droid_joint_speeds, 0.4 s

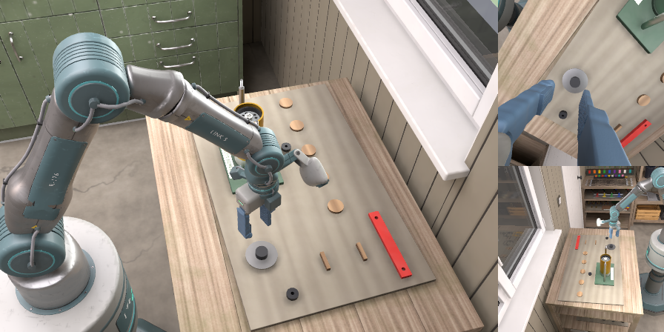R joints -14 23 115 2 39 68, 502 120 159, 4 3 -100, 82 57 5, 44. Torso joints 200. Base. Camera 439 -571 1182, 3 64 -77, 100 -4 0

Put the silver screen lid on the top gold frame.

[0.06, 0.35, 0.03, -0.03, -0.44, 0.77, 0.51, 0.000, 0.000, 0.000, 0.000]
